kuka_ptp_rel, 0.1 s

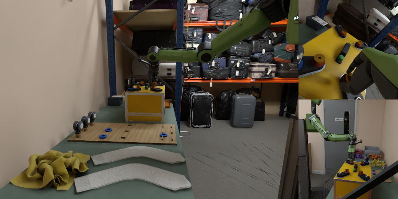R joints 34 46 51 -89 86, 451 -667 238, 4 -2 -100, -39 -92 0, 14, tips 19 28 124, 15 71 126, 7 44 74, -10 40 66. Torso joints 890. Base. Camera 818 463 391, -29 -93 -20, -95 30 0

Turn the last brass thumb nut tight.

PTP_REL {A1 -0.99, A2 0.16, A3 1.79, A4 -2.15, A5 0.73}
GRIP(15.8)
SET_thumb({thumb_x -1.1, thumb_y 0.3, thumb_z 0.0})
